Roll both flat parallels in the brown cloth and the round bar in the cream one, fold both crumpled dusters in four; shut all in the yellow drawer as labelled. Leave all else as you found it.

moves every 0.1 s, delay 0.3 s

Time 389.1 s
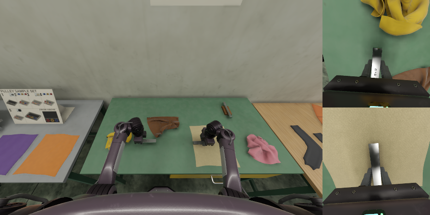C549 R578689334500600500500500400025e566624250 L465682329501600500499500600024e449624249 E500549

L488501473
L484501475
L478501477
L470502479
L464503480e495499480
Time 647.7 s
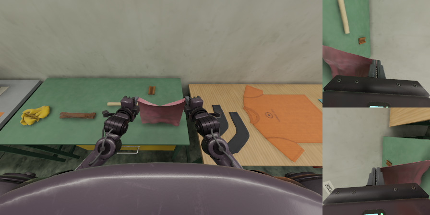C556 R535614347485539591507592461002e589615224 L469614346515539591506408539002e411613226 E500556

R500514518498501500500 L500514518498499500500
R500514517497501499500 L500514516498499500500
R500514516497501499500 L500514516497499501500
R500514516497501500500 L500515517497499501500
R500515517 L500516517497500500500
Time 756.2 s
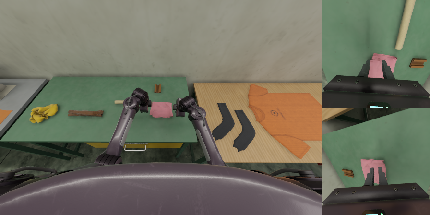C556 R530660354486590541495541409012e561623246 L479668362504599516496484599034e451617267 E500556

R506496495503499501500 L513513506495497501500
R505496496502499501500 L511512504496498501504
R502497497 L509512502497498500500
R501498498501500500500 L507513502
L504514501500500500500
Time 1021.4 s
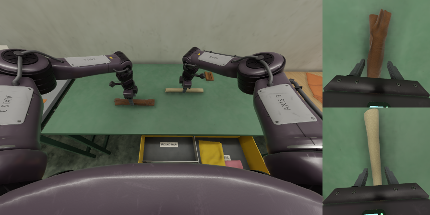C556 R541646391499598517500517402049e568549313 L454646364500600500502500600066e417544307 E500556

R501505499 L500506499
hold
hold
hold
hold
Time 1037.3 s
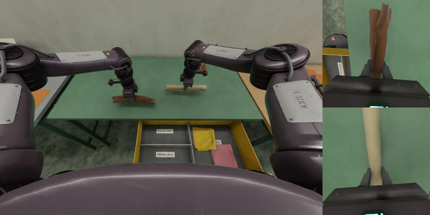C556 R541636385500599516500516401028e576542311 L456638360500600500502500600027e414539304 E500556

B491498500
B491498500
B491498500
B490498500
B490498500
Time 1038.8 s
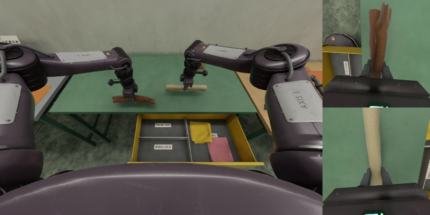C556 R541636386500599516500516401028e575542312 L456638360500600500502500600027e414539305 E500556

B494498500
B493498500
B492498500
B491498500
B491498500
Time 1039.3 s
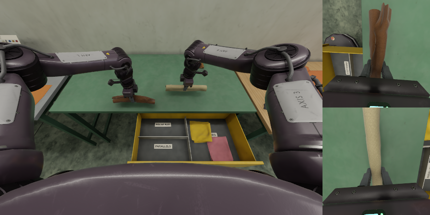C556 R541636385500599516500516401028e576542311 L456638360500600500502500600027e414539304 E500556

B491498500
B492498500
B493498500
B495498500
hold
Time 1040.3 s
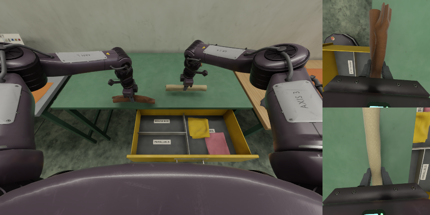C556 R541636386500599516500516401028e575542312 L456638361500600500502500600027e414539305 E500556

hold
hold
hold
hold
hold
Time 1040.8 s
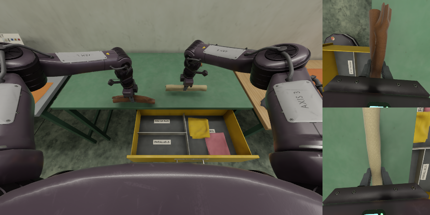C556 R541636386500599516500516401028e575542311 L456638360500600500502500600027e414539305 E500556

hold
L511496487
L523496477
L527497474500499500500
L526497475
L524497476
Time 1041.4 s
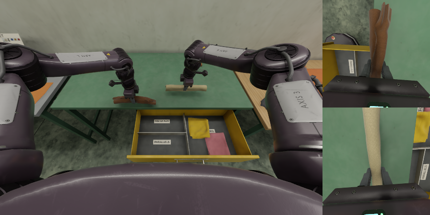C556 R541636386500599516500516401028e575542311 L462638355500600500502500600027e414539305 E500556

L523498476
L522498476
L522497477500499500500
L521497477e510499504
L520498477
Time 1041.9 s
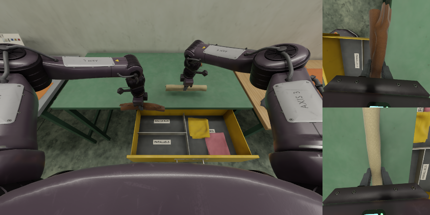C556 R541636386500599516500516401028e575542311 L474638343500600500501500600027e416540306 E500556

L518498478
L517498478
L516498479
L515499479
L514499479
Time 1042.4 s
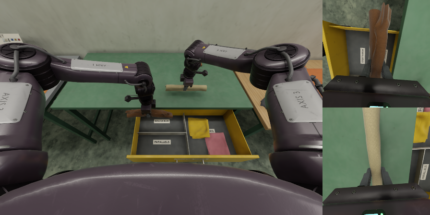C556 R541636386500599516500516401028e575542312 L485639332500600500501500600027e421540308 E500556

L513499479500499499500
L513500479
L512502478500500500500
Re495503501 L512506478e514505504
Re496503501 L513509477e515507504
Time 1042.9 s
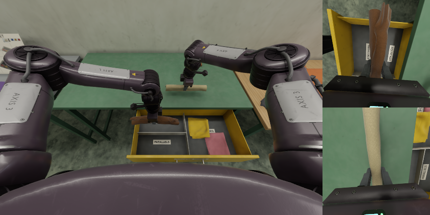C556 R541636386500599516500516401028e575542312 L493640321500600500500500600027e425543310 E500556

L511512477e513508503
L510513479e512512503
L509514481e513513502
L507516483
L504516488
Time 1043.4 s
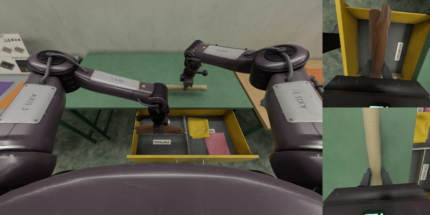C556 R541636386500599516500516401028e575542312 L500648309500600500500500600027e433548312 E500556

L502515492
L501515495
L500515497
L499515498
L499516499
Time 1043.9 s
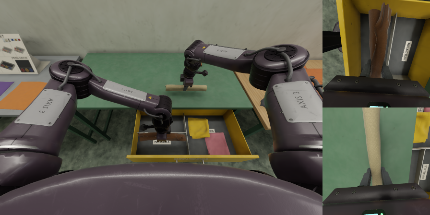C556 R541636386500599516500516401028e575542312 L502658305500600500500500600027e437555312 E500556

L499517498
L500517499
L499518499e506511498
L499518498e506510498
L499519498e506511498
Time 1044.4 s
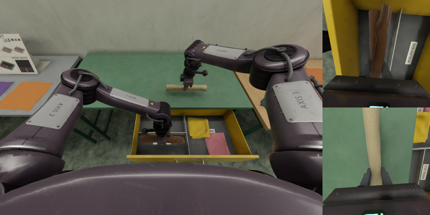C556 R541636386500599516500516401028e575542312 L502668305500600500500500600027e439561311 E500556

L500520499e505514497
L499520499e505513497
L499520498e506512497
L500521499e507514496
L500522499e507515495
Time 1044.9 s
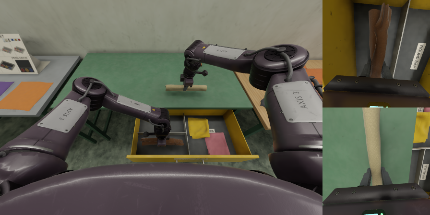C556 R541636386500599516500516401028e575542312 L502682304500600500500500600027e442568310 E500556

L499523499e507515495
L499521498e507514495
L499511499e505508497
L499501499
L500497499
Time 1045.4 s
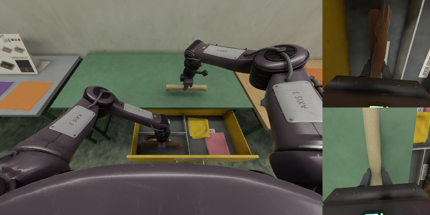C556 R541636386500599516500516401028e575542312 L502695304500600500500500600027e446576307 E500556

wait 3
L499497500
hold
hold
L499497499
hold
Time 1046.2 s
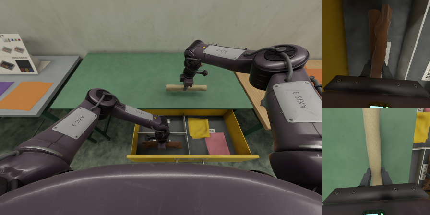C556 R541636386500599516500516401028e575542312 L502696305500600500500500600027e446577307 E500556

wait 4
L499499499
L499501499
L500502499
L500502499
L499501498
L499501498e499507497
L499501499e497509496
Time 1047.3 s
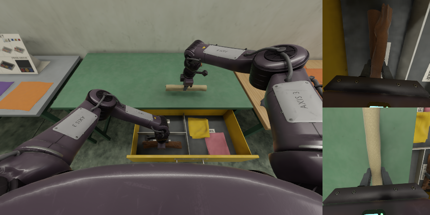C556 R541636386500599516500516401028e575542312 L502697305500600500500500600027e446578306 E500556

L499501499e498507497
L499500499
hold
hold
hold
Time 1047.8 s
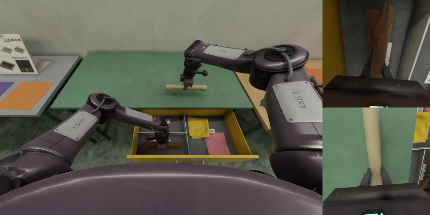C556 R541636386500599516500516401028e575542312 L502699305500600500500500600027e445581305 E500556

hold
L499499499
L499499499500500500506
L499498499
L499500499500500500510
L500500499501500500509
hold
L499499498500500500497
L499499499
hold
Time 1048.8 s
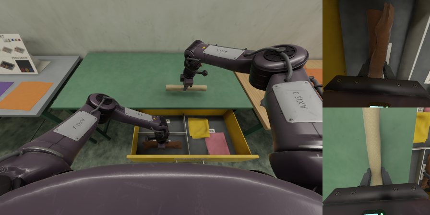C556 R541636386500599516500516401028e575542312 L502699305500600500500500600037e445581305 E500556

hold
hold
L499499499500500500510
hold
hold
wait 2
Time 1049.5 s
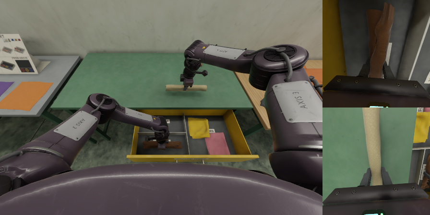C556 R541636386500599516500516401028e575542312 L502699305500600500500500600038e445581305 E500556

hold
L500499499500500500508
hold
hold
L499499498
L499499498500500500508
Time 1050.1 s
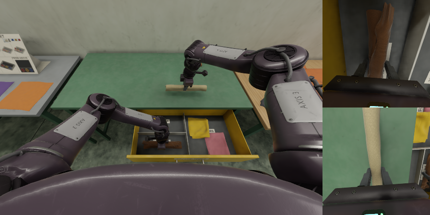C556 R541636386500599516500516401028e575542312 L502699305500600500500500600052e445581305 E500556

L499499499
hold
hold
L499499499501500500508
hold
hold
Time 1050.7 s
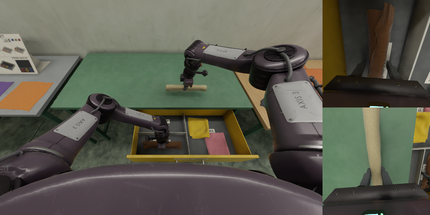C556 R541636386500599516500516401028e575542312 L502699305500600500500500600060e445581305 E500556

hold
L500499499500500500508
hold
hold
L499499499
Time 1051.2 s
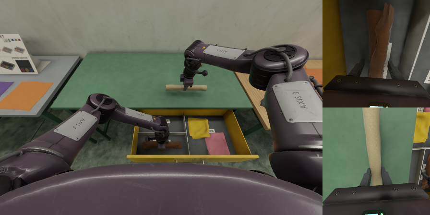C556 R541636386500599516500516401028e575542312 L502699305500600500500500600076e445581305 E500556

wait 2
L499498499
L499495499
L499492499
L499488499
L500484499
L500482498
L499481499
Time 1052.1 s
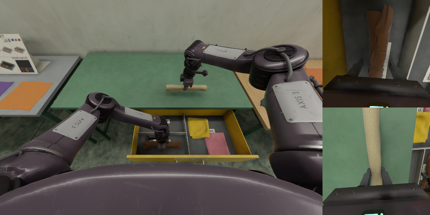C556 R541636386500599516500516401028e575542312 L502696305500600500500500600076e444579306 E500556

L499481499
L499480499
L496481499
L493481499e492486504
L491480499
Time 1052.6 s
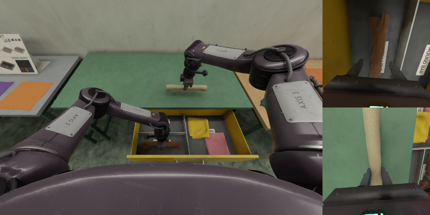C556 R541636386500599516500516401028e575542312 L502686305500600500500500600076e440574308 E500556

L489478499
L487478498
L488483498
L494492499
L499498499
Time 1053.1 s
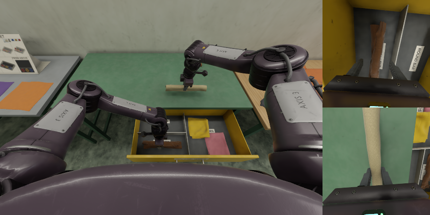C556 R541636386500599516500516401028e575543312 L497674305500600500500500600076e433567309 E500556

hold
hold
hold
hold
hold
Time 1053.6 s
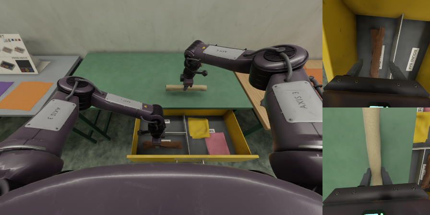C556 R541636386500599516500516401028e575543312 L496672305500600500500500600076e432565310 E500556

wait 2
L497487499
L493474499
L490471500
L489473500e486482500
L486475500e485481499
L485476500
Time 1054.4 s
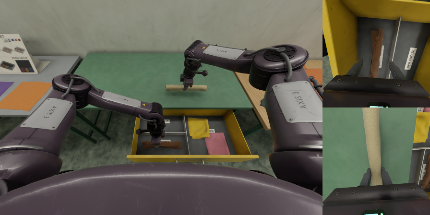C556 R541636386500599516500516401028e575543312 L493664305500600500500500600076e428561310 E500556

L484479500
L482482502500500500497
R498497495 L478484503500500499500
R496497492 L474486504500500498500
R493496488 L469487507500500496494
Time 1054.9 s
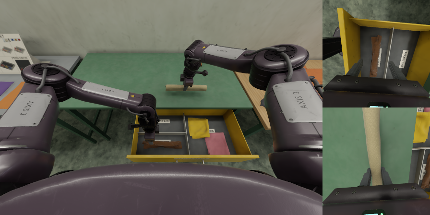C556 R541636386500599516500516401028e575542312 L485651306500600500500500600076e418551307 E500556

R491496485501500500500 L464487509500500494492
R488497481 L460487512500500493500e453490464
R486497478 L458488513500500492497e455492458
R485498476501500500500 L458489514500500491500e460497455
R485498474 L459490515500499491497e468500457
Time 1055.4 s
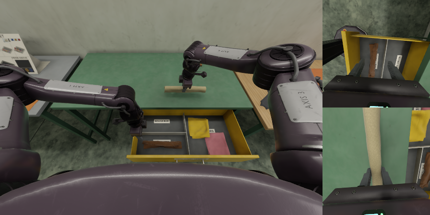C556 R537636380500599517500517401028e579541311 L467644311509600500500500600068e395546293 E500556

R484497475501499500500 L462491515500499492500e477500464
R483498475 L466493515500500492500e483501471
R484498476501500500500 L473495514500500493500e490501481
R484498477 L479496512500500494500
R483498477501500500500e494499502 L485498511500500495500
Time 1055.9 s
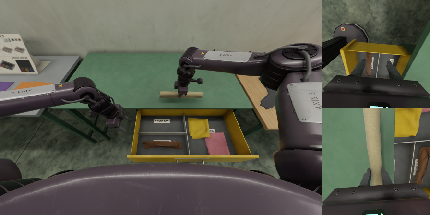C556 R530636368500598518501518402028e582541310 L447639319524597500499500600062e378546270 E500556

R481499476e491499503 L489499511500500496497
R479500474501500500500e488501504 L491500510500500496500
R476501473502500500500e487502504 L492500510500500496500
R476501474e486502504 L492500510501499496500
R476502474501500500500e482504505 L493500510501499497500
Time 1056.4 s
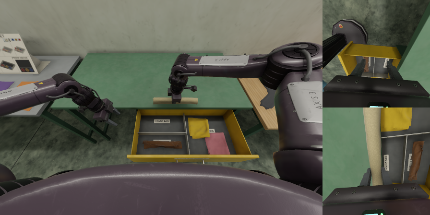C556 R519636356500598520501520402028e580540311 L437639326534594500499500600062e377546266 E500556

R478502477502500500500e484504504 L495501508500500497500
R481503480e483506504 L497501507
R486504485e486505503 L498500504500500498500
R490504489e489504502 L499499502
R494505493501500500500e490505502 L500500500
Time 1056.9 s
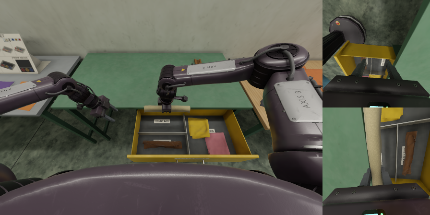C556 R506639343500597524501524403028e572542313 L433639332541591500499500600059e377546268 E500556

R496507496e494507501
R498509498e494506501
R499511497
R499513497 L501498499
R499515498
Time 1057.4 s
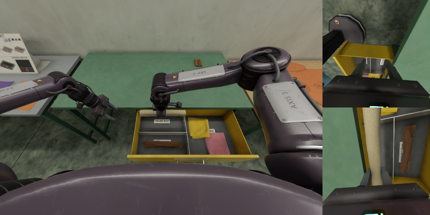C556 R501643339500597524501524403028e568546314 L432640333542591500499500600059e378547268 E500556

R499516498
R500517498
R500518498
R500517499
R500510498
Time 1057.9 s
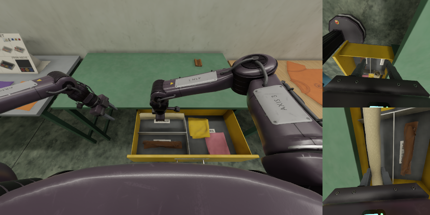C556 R500653338500597524501524403028e565551314 L432639333542591500499500600059e378546268 E500556

hold
hold
hold
hold
hold
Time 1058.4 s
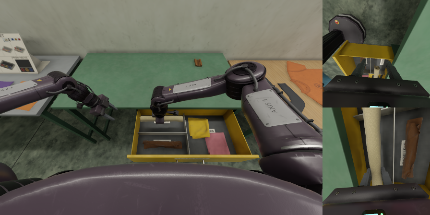C556 R500659338500597524501524403028e564555314 L432639333542591501499500600059e378546268 E500556

R502498500
R502498501 L502499498
hold
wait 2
R501505500
R501512501e495506500 L501499499
